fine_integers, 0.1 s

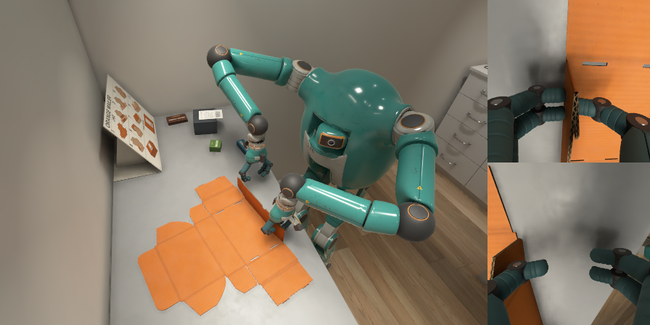R 361 -133 33, 8 9 -99, -99 11 -7, 45, tips 0 -31 129, 12 31 131, -12 31 130. L 466 88 24, 6 -11 -99, 99 -10 7, 5, tips 0 12 127, 12 -10 128, -12 -10 128. Base. Camera 906 429 831, -48 -56 -68, -77 64 2
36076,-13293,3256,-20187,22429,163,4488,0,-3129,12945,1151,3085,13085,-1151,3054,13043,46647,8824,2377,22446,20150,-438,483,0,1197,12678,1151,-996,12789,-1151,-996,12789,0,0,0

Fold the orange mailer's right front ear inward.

39837,-13709,2855,-20169,22430,188,4514,0,-3133,12909,1152,3128,13142,-1151,3061,13034,46513,8820,1139,22541,20177,-478,0,0,43,12102,1151,-91,12491,-1151,-44,12440,-4,3,-1
